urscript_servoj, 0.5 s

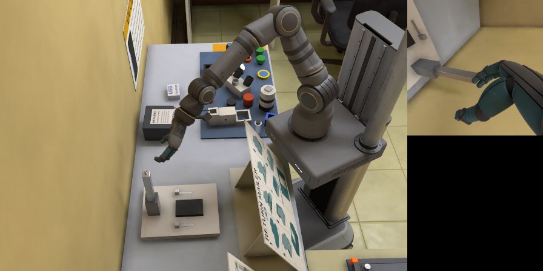R joints 70 32 70 108 -22 12 -70, 583 -52 252, 56 -36 -75, 53 85 -1, 55, tips 13 6 105, 17 73 105, 3 73 105. Torso joints 573. Base. Camera 792 702 1225, -27 -59 -76, -89 45 -3
servoj([1.2157, 0.5536, 1.2218, 1.8851, -0.3798, 0.2053, -1.2139])
rq_move(81)
set_thumb([0.013, 0.006, 0.105])
set_index([0.017, 0.073, 0.105])
set_middle([0.003, 0.073, 0.105])
set_torso([0.573])
set_base([0.000, 0.000, 0.0000])

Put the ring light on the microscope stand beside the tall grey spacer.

servoj([1.4356, 0.5307, 1.1429, 1.9703, -0.3529, 0.1209, -1.1784])
rq_move(80)
set_thumb([0.013, 0.005, 0.105])
set_base([0.000, 0.000, 0.0003])
